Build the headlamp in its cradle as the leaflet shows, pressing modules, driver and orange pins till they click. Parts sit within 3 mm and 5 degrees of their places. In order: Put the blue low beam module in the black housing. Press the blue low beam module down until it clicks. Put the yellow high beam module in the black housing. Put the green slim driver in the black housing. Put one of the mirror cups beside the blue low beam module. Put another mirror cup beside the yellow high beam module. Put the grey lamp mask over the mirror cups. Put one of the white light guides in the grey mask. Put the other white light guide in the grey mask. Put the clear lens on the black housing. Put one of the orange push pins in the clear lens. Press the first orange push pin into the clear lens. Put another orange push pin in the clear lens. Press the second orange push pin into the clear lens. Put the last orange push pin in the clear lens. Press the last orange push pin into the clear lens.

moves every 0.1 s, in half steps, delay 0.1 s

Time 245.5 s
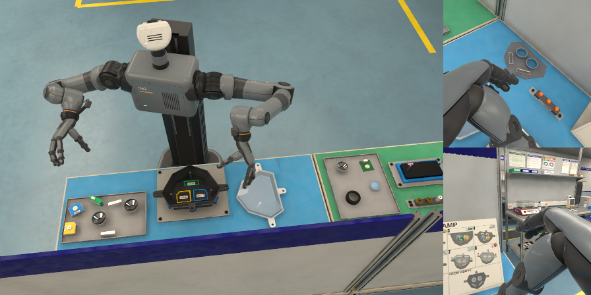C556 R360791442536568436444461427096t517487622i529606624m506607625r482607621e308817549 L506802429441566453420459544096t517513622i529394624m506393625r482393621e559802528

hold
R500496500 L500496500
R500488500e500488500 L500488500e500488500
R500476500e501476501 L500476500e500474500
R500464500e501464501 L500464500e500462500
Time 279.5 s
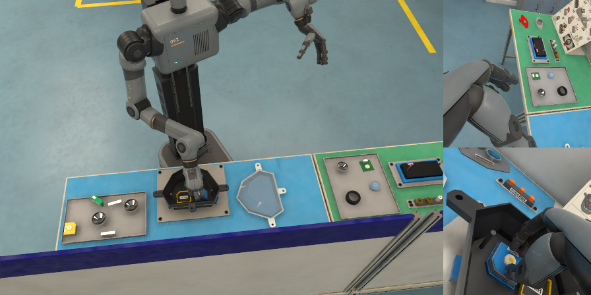C556 R472853438504600496516496401022t517527624i525566624m506565624r487540566e402821526 L584760536485566426411459482096t517513622i529394623m506393625r482393621e560760646

R499490501t500501500
hold
hold
hold
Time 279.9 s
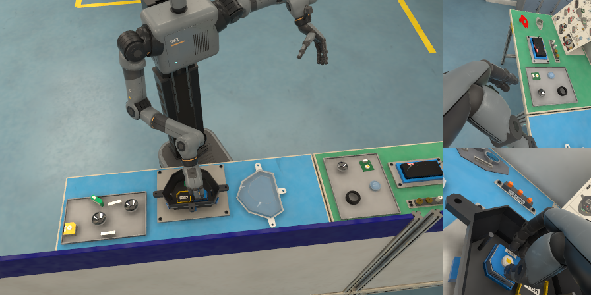C556 R472852438504600495515495401021t517528624i525566624m506565624r487540566e402821526 L584760536485566426411459482096t517513622i529394623m506393625r482393621e560760646

hold
R500478500e495498491
R493456498500502500500t500497500i500502501m500503501
R468446491500510500500t500491500i501508501m500509501
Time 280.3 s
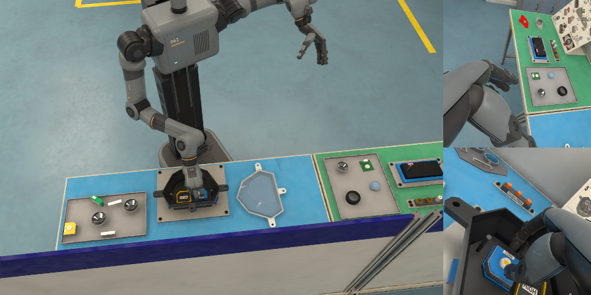C556 R471847438504600495515495401022t517528624i525566625m506566624r487540566e402821525 L584760536485566426411459482096t517513622i529394623m506393625r482393621e560760646

R443450485501520499500t500486500i501513500m500514500
R420470478503528500500t500484500i501515500m500516500
R406488472501534501500
R401498472501536501500m500506500
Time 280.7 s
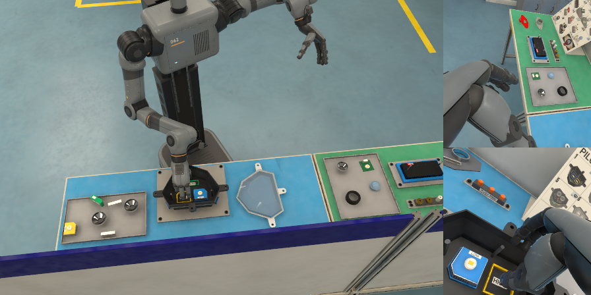C556 R455840433503600495495496400054t517512624i527582625m506582625r487540566e399821526 L584760536485566426411459482096t517513622i529394623m506393625r482393621e560760646

R401498472501534501500
R402498473501534501500e480496499
R402498473501534501500
R402498470501534501500
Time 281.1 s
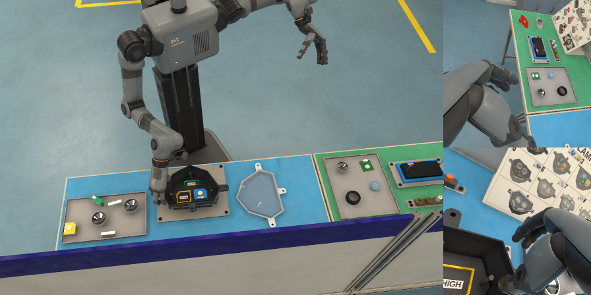C556 R433840427502600496469497405058t517510624i527583625m506584625r487540566e395820526 L584760536485566426411459482096t517513622i529394623m506393625r482393621e560760646

R402498470501536501500
R404498472500536500500
R402498473500534500500
R401498472501534501500e485490478
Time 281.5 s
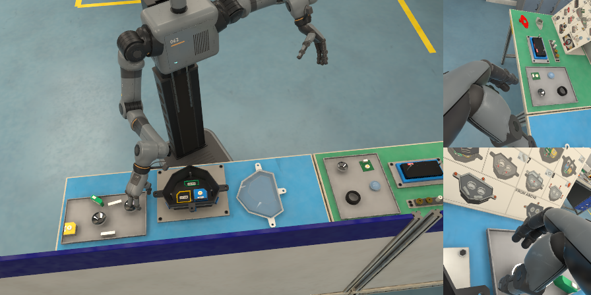C556 R412839421501600496445498416058t517510624i527583625m506584625r487540566e394819524 L584760536485566426411459482096t517513622i529394623m506393625r482393621e560760646

R401498472501534501500e486488472
R402496470501534501500e487488471
R404498472501536501500e490486468
R404498472501536501500
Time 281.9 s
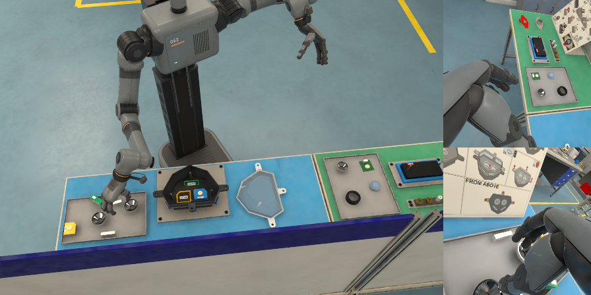C556 R390839414500600498425499434058t517510624i527583625m506584625r487540566e391816517 L584760536485566426411459482096t517513622i529394623m506393625r482393621e560760646

R404498472500534503500
R401496472500534503500
R401496472500534500500
R401496472500534500500
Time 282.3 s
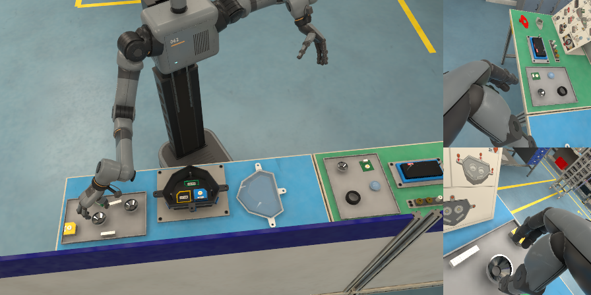C556 R368838408499600499411499455058t517510624i527583625m506584625r487540566e389811508 L584760536485566426411459482096t517513622i529394623m506393625r482393621e560760646

R404500472501534501500
R405508470501534501500
R411520473500532503500
R431546481499524501500
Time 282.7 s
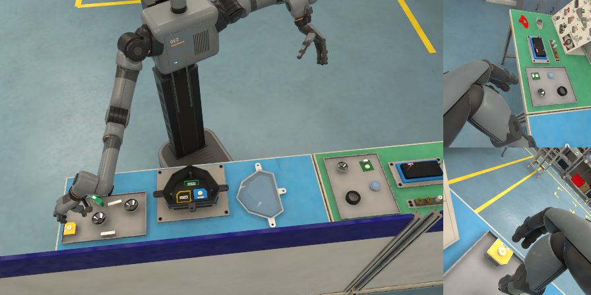C556 R347840402499600500402499479058t517509624i527583625m506584625r487540566e387802496 L584760536485566426411459482096t517513622i529394623m506393625r482393621e560760646

R457568488499516501500
R480564493
R494546497
R501524499
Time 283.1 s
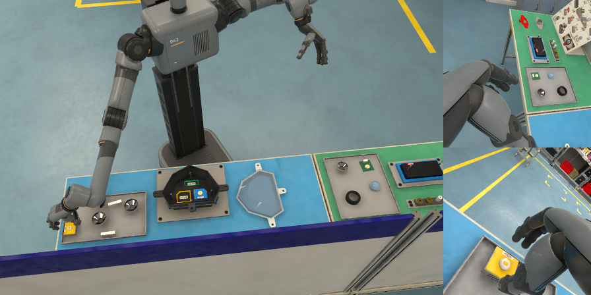C556 R341853400499600500401499487058t517509624i527583625m506584625r487540566e388798492 L584760536485566426410459482096t517513622i529394623m506393625r482393621e560760646

R503508500
hold
hold
R497512500
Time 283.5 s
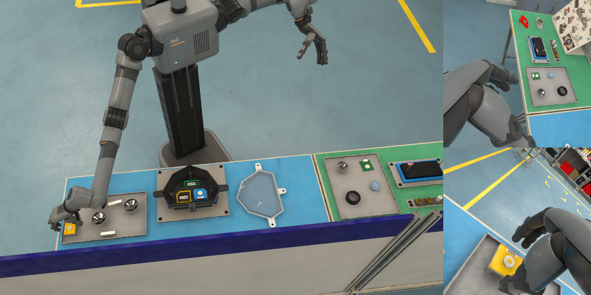C556 R341854400498600500401498486058t517509624i527583625m506584625r487540566e389798492 L584760536485566426411459482096t517513622i529394623m506393625r482393621e560760646

R494526500
R497530500
R500526500499500501500
R499516501
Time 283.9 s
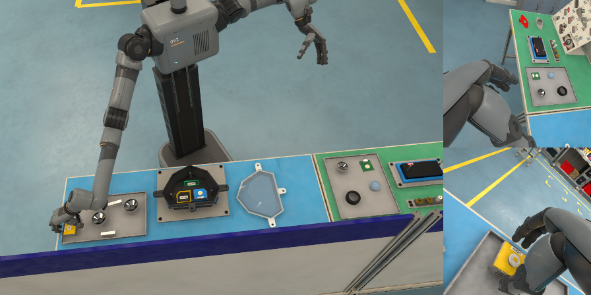C556 R341859400498600499401498486058t517509624i527583625m506584625r487540566e389797491 L584760536485566426410459482096t517513622i529394623m506393625r482393621e560760646

hold
hold
Rt500504500i500498500m500497500
Rt500510500i499493500m500491500
Rt500513500i499489500m500488500
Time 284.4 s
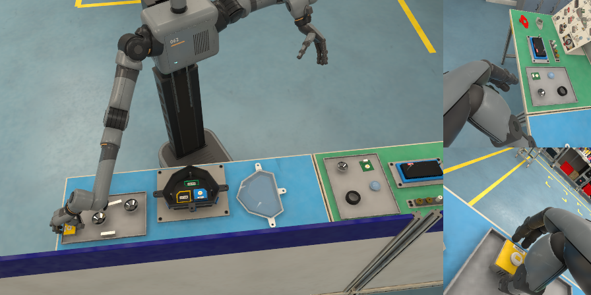C556 R341860400498600499401498486055t517511624i527582625m506583625r487540566e389797491 L584760536485566426411459482096t517513622i529394623m506393625r482393621e560760646

Rt500507500i499492500m500492500
Rt500504499i500499499m500497499r500500499
Rt501517496i500494498m500494497r500500497
Rt503529492i499488497m500488495
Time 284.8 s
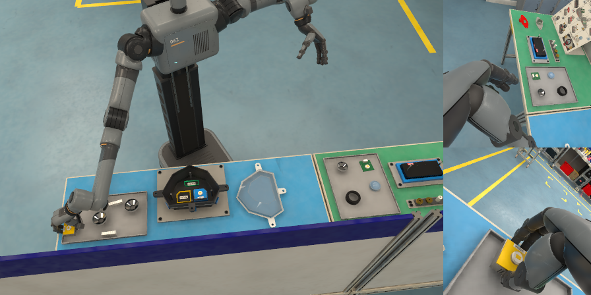C556 R340860400498600499401498486043t517517624i526577625m506577625r487540566e389797491 L584760536485566426410459482096t517513622i529394623m506393625r482393621e560760646

Rt503528492i499486497r500500497
Rt503530491i498481496m500482495r500500497
Rr500500497
Rr500500497
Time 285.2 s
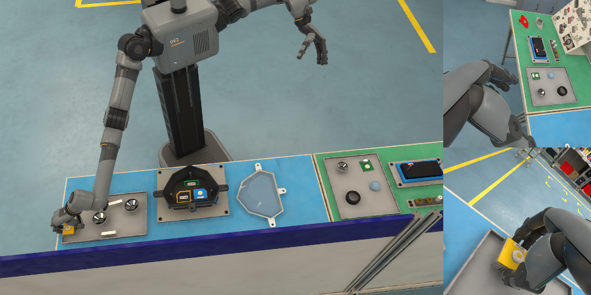C556 R340860400498600499401498486040t517521623i526577624m506578624r487540562e389797491 L584760536485566426410459482096t517513622i529394623m506393625r482393621e560760646

Rr500500497
hold
R503496500
R503478500500498500500r500501498
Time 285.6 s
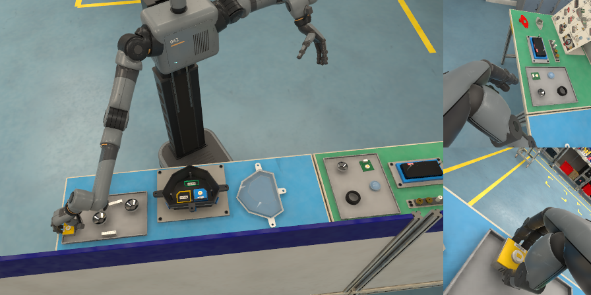C556 R341860400498600499401498486040t517520623i526577624m506577625r487540559e389797491 L584760536485566426410459482096t517513622i529394623m506393625r482393621e560760646

R507456502500496500500
R528440510500488500500
R553438519500478500500r500502499e486542550
R577452527500470500500e492548562
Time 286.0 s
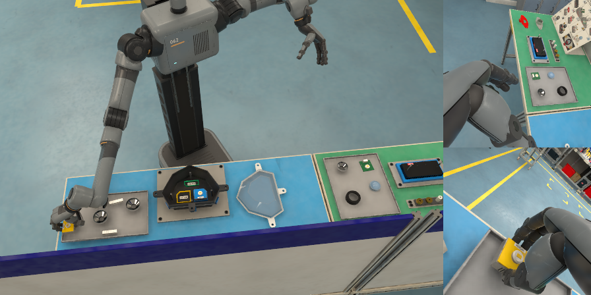C556 R345851401498600499402498480040t517520623i526576624m506576625r487541557e387803498 L584760536485566426410459482096t517513622i529394623m506393625r482393621e560760646

R592472532500464500500
R598486533501462499500
R598488530503462500500
R598486530503462500500
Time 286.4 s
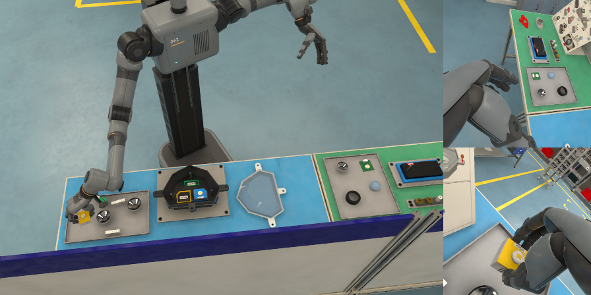C556 R365845408498600498411497455040t517520623i526576624m506576625r486543556e388813511 L584760536485566426411459482096t517513622i529394623m506393625r482393621e560760646

R599486531501462499500
R599486531501460499500e502518541
R599484531501460499500e500514535
R598484533501462499500e504512531
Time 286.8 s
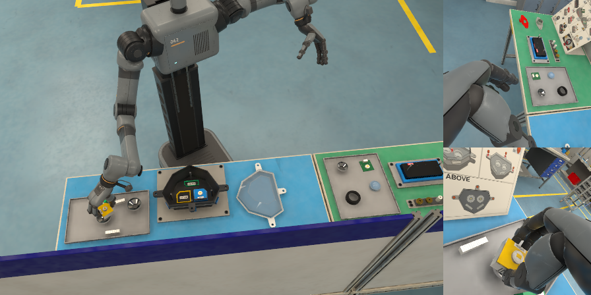C556 R386841415498600498428497431040t517520623i526576624m506576625r486543556e389817520 L584760536485566426411459482096t517513622i529394623m506393625r482393621e561760645

R599486531501462499500e506510527
R599486531501462499500
R599486531501462499500
R599484531501460499500
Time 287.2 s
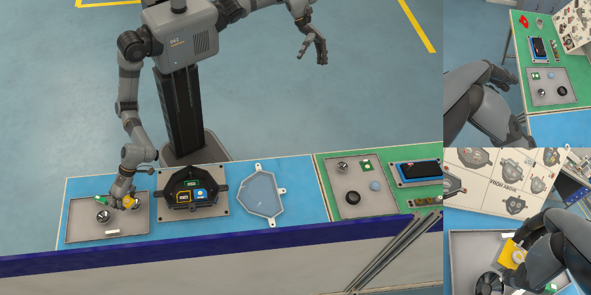C556 R407838422499600498450498413040t517520623i526576624m506576625r486543556e391819525 L584760536485566426410459482096t517513622i529394623m506393625r482393621e560760646

R598484530500462500500
R596484531500462500500
R596486531501462499500e506500500
R599488531501462499500e506500495
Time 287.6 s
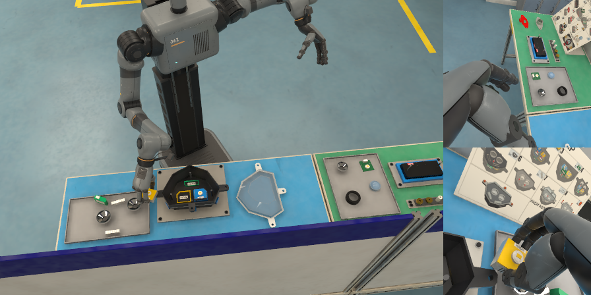C556 R429834429499600498477498403040t517520623i526576624m506576625r486543556e393820526 L584760536485566426411459482096t517513622i529394623m506393625r482393621e560760646

R596492531501462499500
R591514528501464499500
R580540525500468497500
R553564517499478499500
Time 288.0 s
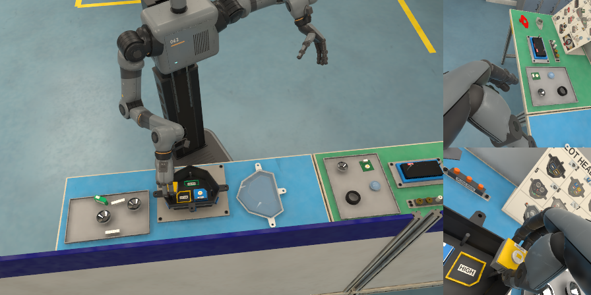C556 R449836435500600498505498400040t517520623i526576624m506576624r486543556e395820526 L584760536485566426411459482096t517513622i529394623m506393625r482393621e560760646

R525574510500490500500
R508564503
R500546500t504531490
R499524499
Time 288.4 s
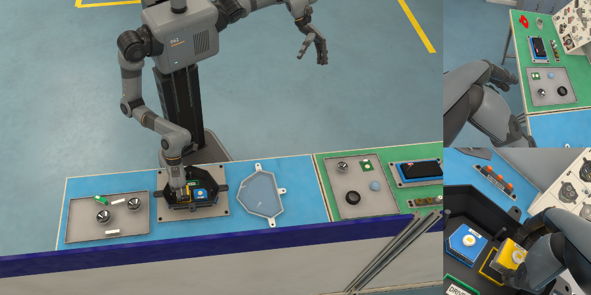C556 R455850437500600498512499401040t517520623i526576624m506576624r486543556e395821530 L584760536485566426411459482096t517513622i529394623m506393625r482393621e560760646

hold
hold
R499498501
R499500501
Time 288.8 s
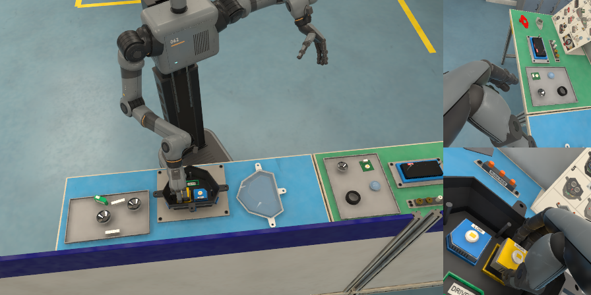C556 R455852437500600498512498401040t517520623i526576624m506576624r486543556e395821530 L584760536485566426411459482096t517513622i529394623m506393625r482393621e560760646

R500510500501498499500
R500520500
R500524500503500500500
R501520501
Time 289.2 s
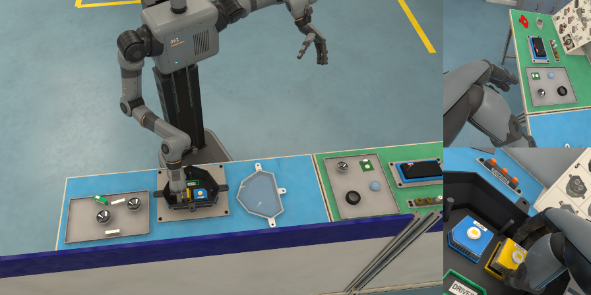C556 R455855437500600500512500401040t517520623i526576624m506576624r486543556e395821530 L584760536485566426411459482096t517513622i529394623m506393625r482393621e560760646

R500510500
hold
hold
hold
R500512503
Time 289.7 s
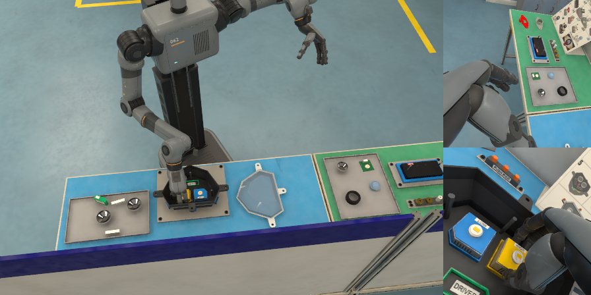C556 R455856437500600500512500401040t517520623i526576624m506576624r486543556e395821530 L584760536485566426411459482096t517513622i529394623m506393625r482393621e560760646

R500518503
R500524500
R500526500
R499524501
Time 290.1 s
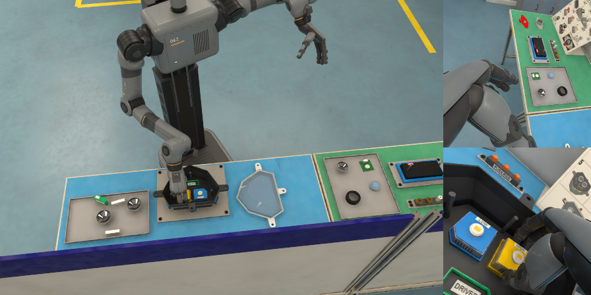C556 R455858437501600499512499401040t516519623i526576624m506576624r486543556e395821531 L584760537485565426410459482096t517513622i529394623m506393625r482393621e560760646

R499516501
R499506501
R499498501t504524494i499488498m500489497
R499498501t501508499i500496500m500496500
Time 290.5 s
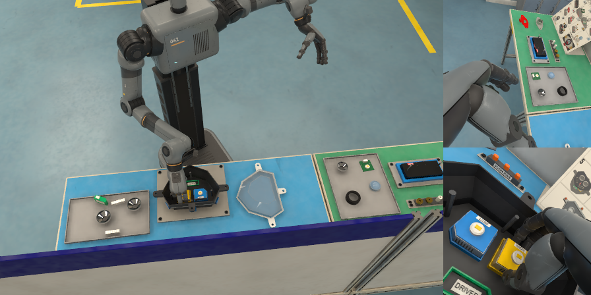C556 R455858437500600500512500401040t517519623i526576624m506576624r486543556e395821531 L584760536485566426411459482096t517513622i529394623m506393625r482393621e560760646

R500498503t500499500i500501500m500501500
Rt500499500i500501500
Rt500499500i500502500m500502500
Rt500498500i500502500m500502500
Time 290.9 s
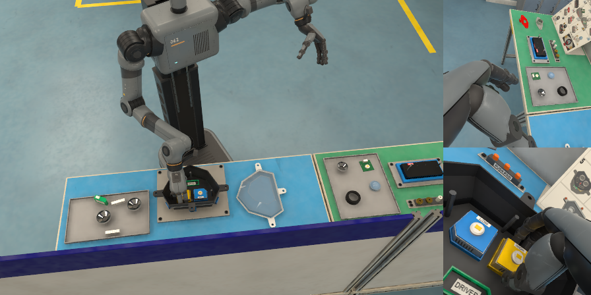C556 R455857437500600500512500401044t517517623i526578624m506578624r486543556e395821531 L584760536485566426411459482096t517513622i529394623m506393625r482393621e560760646

Rt500493500i500505500m500505500r500499502
Rt500493500i501506500m500507500r500499505
Rt500495500i500504500m500508500r500497506
Ri500501500m500507500r500498507
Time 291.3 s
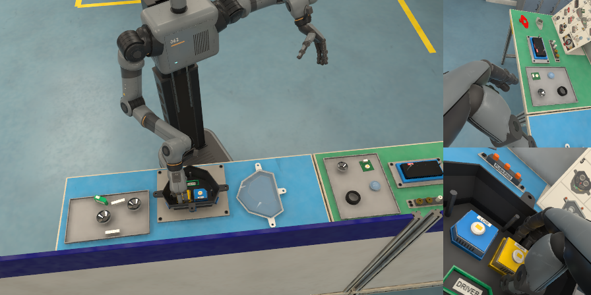C556 R455857438500600500512500401056t517511623i527584624m506583624r487541561e395821531 L584760536485566426411459482096t517513622i529394623m506393625r482393621e560760646

Ri500499500r500499505
Rr500500504
Rt500501500i500499500
hold
hold
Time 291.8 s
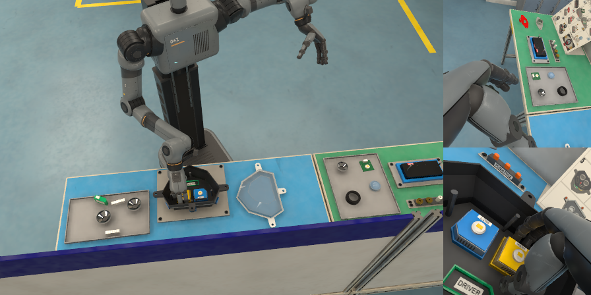C556 R455858438500600500512500401057t517511623i527583624m506585625r487540566e395821531 L584760536485566426411459482096t517513622i529394623m506393625r482393621e560760646

R499476496e493498490
R499454496
R500434497
R501422499m500499500
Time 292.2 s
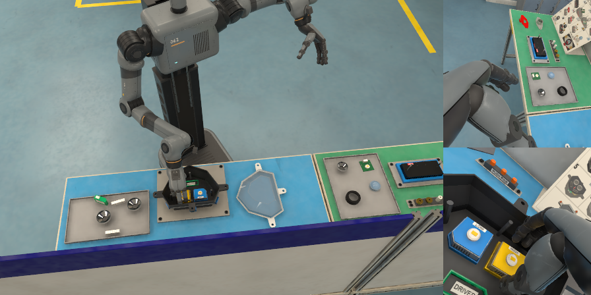C556 R455849437500600500512500401058t517511623i527583624m506588624r487540566e395821529 L584760536485566426411459482096t517513622i529394623m506393625r482393621e560760645

R501414499m500495500
R500414500
R499416501
R499420501
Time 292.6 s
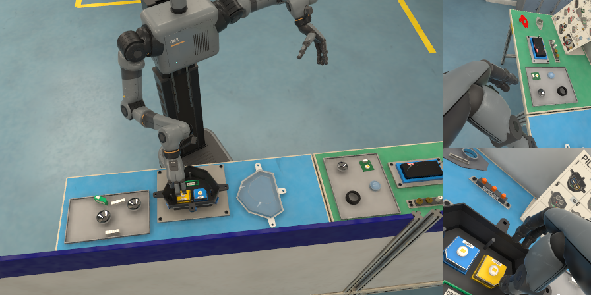C556 R455830437501600500512499401055t517511623i527583624m506583624r487540566e397820523 L584760536485566426411459482096t517513622i529394623m506393625r482393621e560760645

R499436499
R501454499
R500476500
R500492500
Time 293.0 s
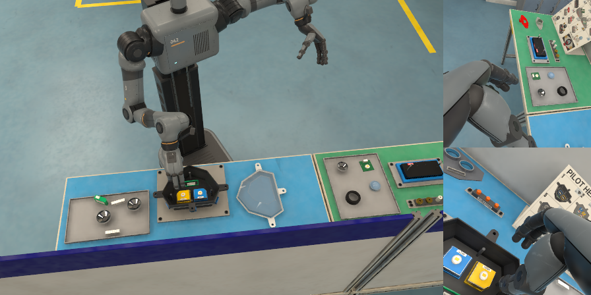C556 R455820437500600500512500401055t517511623i527583624m506583624r487540566e400819519 L584760536485566426411459482096t517513622i529394623m506393625r482393621e560760646

hold
hold
hold
Rt500497501i500503501m500495499
Rt500490501i501511502m500479490
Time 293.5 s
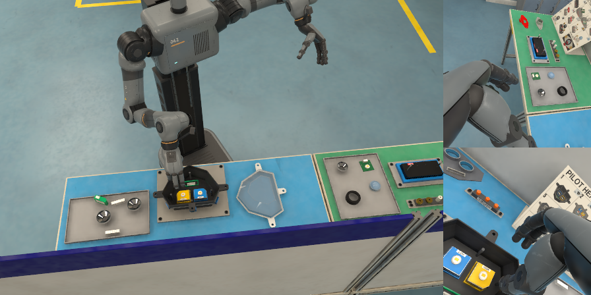C556 R455820437500600500512500401056t517511624i527583625m506582624r487540566e400818518 L584760536485566426411459482096t517513622i529394623m506393625r482393621e560760646

Rt500482500i501515501m500466472
Rt501480498i502518498m500468456
Rm500482462
Rm500496482
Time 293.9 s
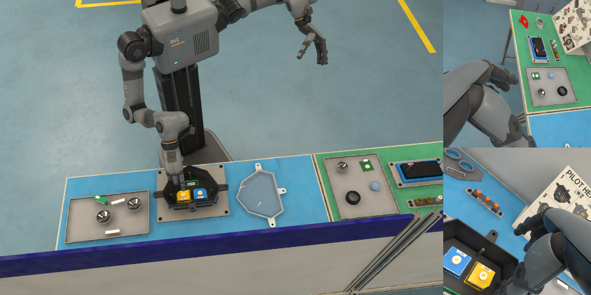C556 R455820437500600500512500401067t517490623i529603624m506545582r487540566e400818518 L584760536485566426411459482096t517513622i529394623m506393625r482393621e560760646

Rt500497499m500498493
Rm500499497
B500500501
B500500509
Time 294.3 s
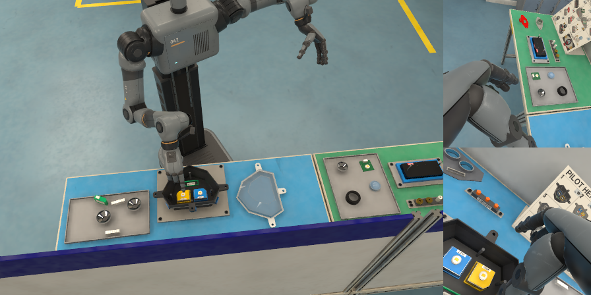C556 R455820437500600500512500401070t517487622i529605624m506544575r487540566e400818518 L584760536485566426411459482096t517513622i529394623m506393625r482393621e560760646

B500500524
L500500503 B500500542
R503498503 L503500506 B500500556
R504498504 B500500564
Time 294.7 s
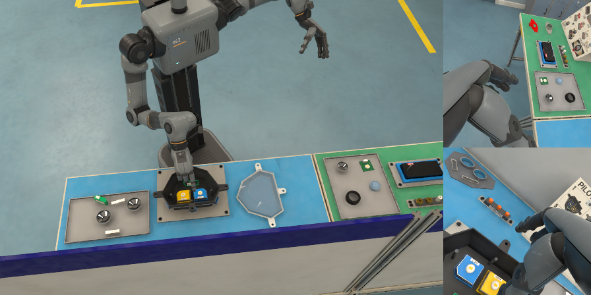C556 R471820439500600500523500403070t517487622i529605624m506544575r487540566e408818514 L589760551493566425413459472096t517513622i529394623m506393625r482393621e553760658

B500500568
R500500500 L499500501 B500500567
B500500563
B500500553
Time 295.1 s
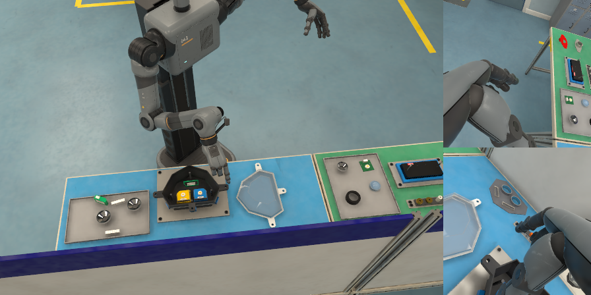C556 R501820447500600500542500409070t517487622i529605624m506544575r487540566e424818507 L593760581508566425420459456096t517513622i529394623m506393625r482393621e537760677

B500500540
R499500499 L500500497 B500500524
B501500509
R496500496 L500498494 B507500500
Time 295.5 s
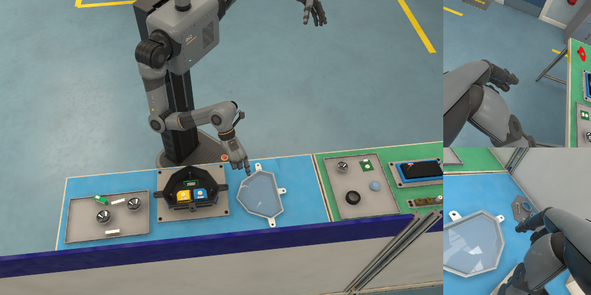C556 R512820452500600500549500413070t517487622i529605624m506544575r487540566e431818505 L593760593515565426424459449096t517513622i529394623m506393625r482393621e529760685

B518500498
B529500498
R509506495 B539500499
L510506493 B548500499
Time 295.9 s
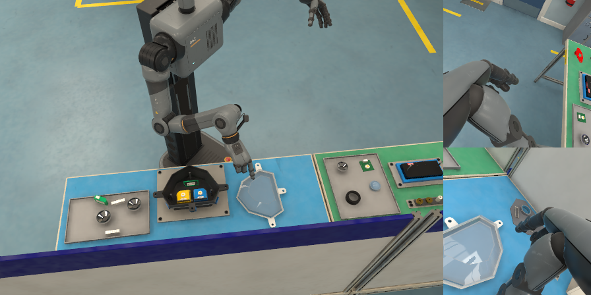C556 R520819445501600500549500413070t517487622i529605624m506544575r487540566e439818499 L602759585514565426424459449096t517513622i529394623m506393625r482393621e539760677

B556500499
B561500499
B564500499
B566500499
